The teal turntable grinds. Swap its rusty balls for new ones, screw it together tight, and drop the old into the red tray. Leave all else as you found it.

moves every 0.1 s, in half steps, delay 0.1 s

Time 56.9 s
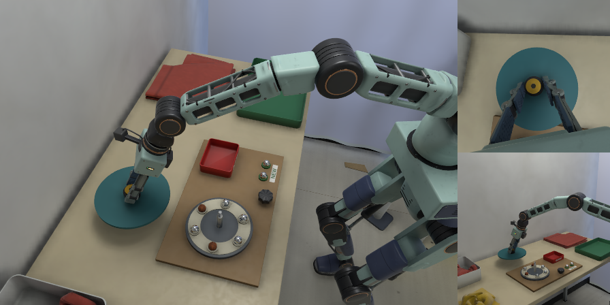C549 R445703394457590498492498600043e557612401

R500552497
R502534499
R500520500
R500512500498500501519
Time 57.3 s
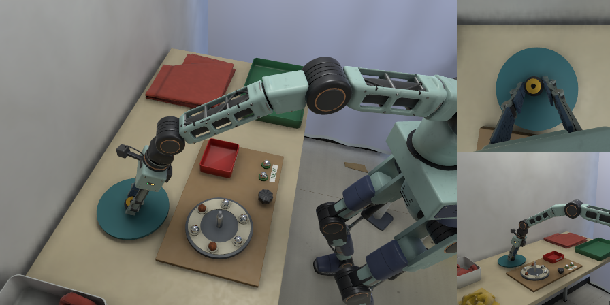C549 R445714393457590498492498600043e556618400

R500506500
R503502500500500500500
hold
hold
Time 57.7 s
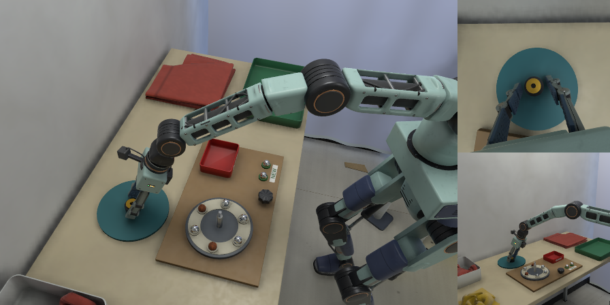C549 R445715393456590498492498600062e556618401

R500500500
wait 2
R500492500
R500480500
R504462499
